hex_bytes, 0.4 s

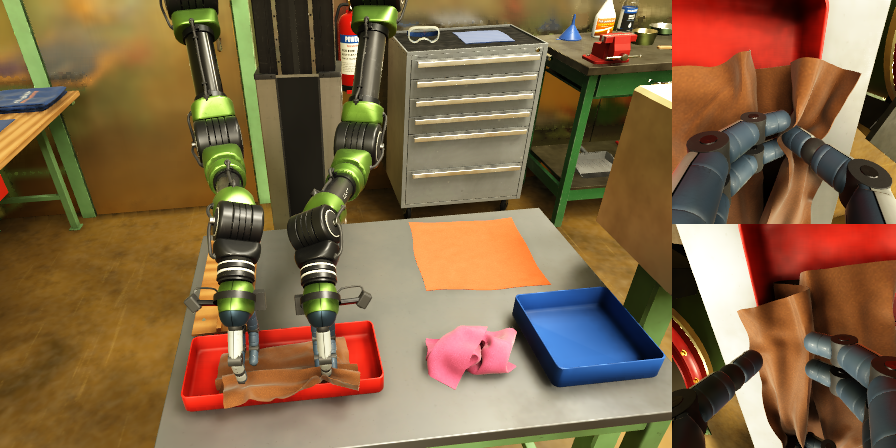R -177 638 567, 1 96 -28, -1 28 96, 31, tips 0 -25 146, 12 23 146, -12 23 147. L -42 661 578, 3 94 -33, 7 -33 -94, 0, tips 0 7 145, 12 -4 146, -12 -4 146. Base. Camera 1560, -2 54 84, 100 4 0

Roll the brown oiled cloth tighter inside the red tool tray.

7EB71581478A80381CB0A8007D8801800826801800826801800800800800800800FFF800800800800800800800800800800800800
